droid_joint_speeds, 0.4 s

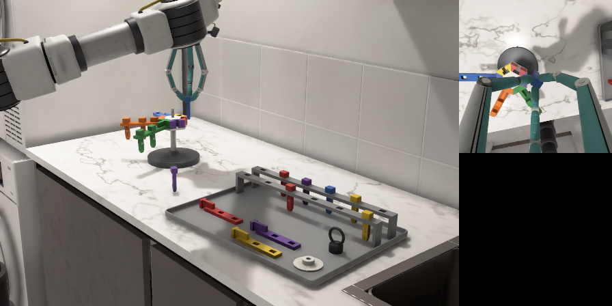R joints 108 22 -94 70 -78 99 1, 599 -45 197, -1 -3 -100, -68 -73 3, 12, tips 0 -11 198, 11 6 199, -13 7 199. Torso joints 354. Base. Camera -357 -1445 588, 59 75 -31, 79 -62 0

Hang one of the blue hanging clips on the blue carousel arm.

[0.02, -0.49, 0.04, -0.46, -0.01, 0.08, -0.62, 1.00, 0.000, -0.002, 0.002, 0.000, 0.000, 0.000, 0.001, 0.002, 0.000, 0.000, 0.000, 0.000, 0.000]
